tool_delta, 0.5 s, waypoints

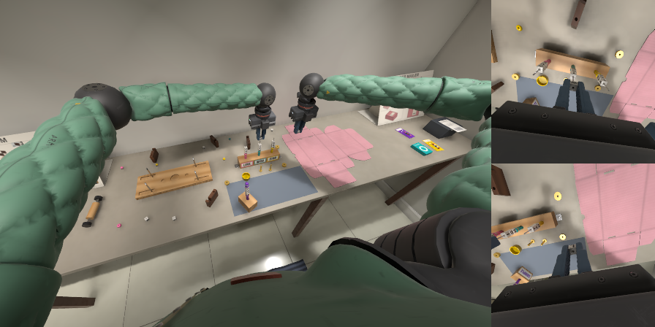R 248 489 627, 0 100 0, 95 0 30, 13. L 71 518 613, 0 100 0, 96 0 29, 13. Base. Head -17 49. Camera 695, 0 76 65, 100 0 0

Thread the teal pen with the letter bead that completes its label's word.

R500500500500500500496 L500500509499500500496 E505499
